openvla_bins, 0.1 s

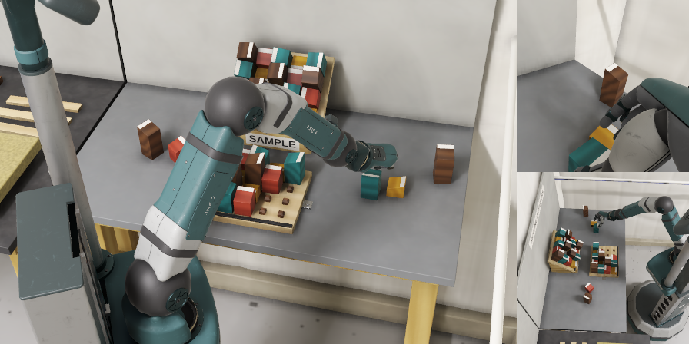R 262 -15 1775, -4 30 95, 99 -13 8, 36, tips 15 12 124, 15 82 125, 6 44 74. Base. Camera 1270, -4 -75 -66

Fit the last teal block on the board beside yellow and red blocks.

129 133 133 128 128 128 95 128 128 128 128 128 128 128 128 128 128 128 128
